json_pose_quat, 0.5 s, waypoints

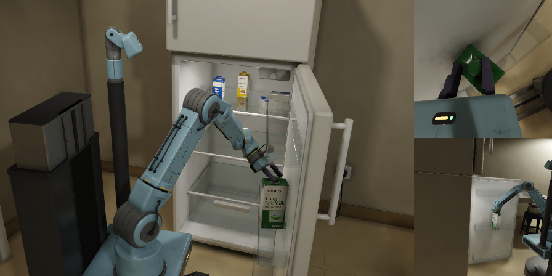R 456 374 709, 70 -40 -59, -50 -87 0, 38. Base. Camera 416 -913 1401, -15 91 -39, 98 18 3
{"arm": {"position": [0.456, 0.374, 0.709], "rotation": [0.118, 0.860, -0.230, 0.440], "gripper": 0.038}, "base": [0.000, 0.000, 0.000]}

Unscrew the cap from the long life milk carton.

{"arm": {"position": [0.455, 0.381, 0.709], "rotation": [0.175, 0.823, -0.341, 0.420], "gripper": 0.000}}
